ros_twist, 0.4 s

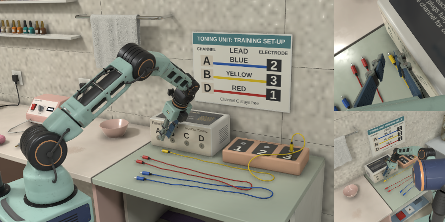R 645 200 85, 2 53 -85, 100 -4 0, 26. Camera -418 -1038 728, 62 72 -31, 74 -67 -6

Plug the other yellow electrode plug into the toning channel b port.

twist: {linear: {x: -0.002, y: 0.001, z: -0.111}, angular: {x: 0.04, y: -0.01, z: 0.00}}
gripper: {position: 0.028}
